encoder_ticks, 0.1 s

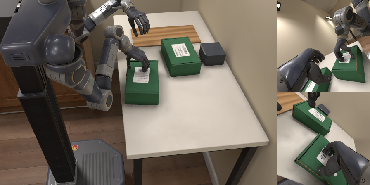R joints -53 31 -13 94 -25 -108 57, 352 133 96, -6 1 -100, 100 -5 -6, 53, tips 15 13 124, 21 81 125, 4 81 125, -12 82 122, -28 84 109. L joints 90 39 -57 95 111 -97 -65, 383 286 195, 23 -56 -80, -34 72 -60, 60, tips 15 -9 124, 21 -84 126, 4 -84 125, -13 -85 122, -27 -86 110. Torso joints 655. Base. Camera 239 -920 973, 8 70 -71, 99 -12 0
1444,2399,1899,3113,1759,817,2692,53,15,13,124,21,81,125,4,81,125,-12,82,122,-28,84,109,3075,2487,1403,3131,3306,944,1304,60,15,-9,124,21,-84,126,4,-84,125,-13,-85,122,-27,-86,110,655,0,0,2048

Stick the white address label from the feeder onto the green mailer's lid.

1444,2395,1899,3109,1760,823,2696,54,15,13,124,21,81,125,4,82,125,-12,81,122,-28,84,109,3128,2476,1425,3182,3257,968,1355,60,15,-9,124,21,-84,126,4,-84,125,-13,-85,122,-27,-86,110,655,0,0,2048
